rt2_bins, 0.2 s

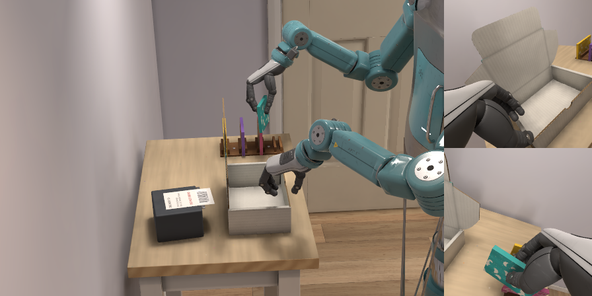R 471 -310 966, 0 36 -93, 95 -30 -11, 4, tips 15 36 124, 22 55 125, 3 55 126. L 468 72 938, -9 -33 -94, -96 26 0, 30, tips 15 -25 125, 21 -69 125, 4 -69 125. Base. Camera 687 1530 1798, -5 -89 -45, -100 8 -4

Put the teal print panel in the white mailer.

0 151 155 128 142 141 94 255 128 128 128 128 128 128 128 128 128 128 128 128 128 128 128 178 128 128 128 128 128 128 128 128 128 128 128 128
